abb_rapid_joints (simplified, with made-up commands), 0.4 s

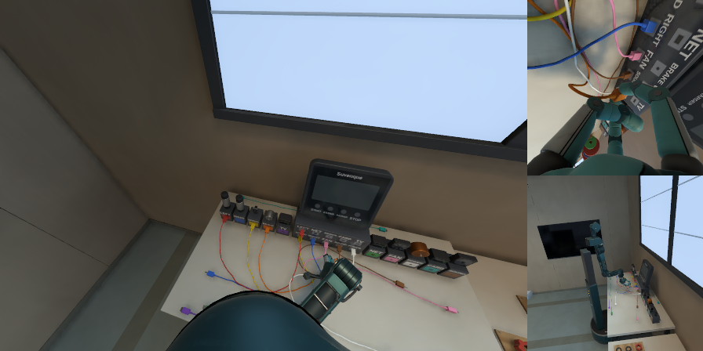R joints 61 1 113 2 -110 -18, 305 -326 100, 51 -46 -72, 53 -49 69, 25, tips 0 30 106, 14 8 150, -14 8 150. Torso joints 830. Base. Head -8 45. Camera 110 -12 848, 70 -10 -71, -14 -99 0
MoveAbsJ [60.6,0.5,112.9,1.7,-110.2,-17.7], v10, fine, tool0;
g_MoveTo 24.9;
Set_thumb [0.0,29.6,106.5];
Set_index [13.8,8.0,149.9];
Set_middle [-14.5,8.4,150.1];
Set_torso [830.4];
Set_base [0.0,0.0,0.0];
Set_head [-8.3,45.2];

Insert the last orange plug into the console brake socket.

MoveAbsJ [56.5,6.8,105.3,2.3,-108.6,-28.7], v150, fine, tool0;
g_MoveTo 10.4;
Set_thumb [0.0,29.4,106.0];
Set_index [-6.1,-3.7,137.1];
Set_middle [5.5,-3.4,137.2];
Set_base [0.2,0.0,0.0];
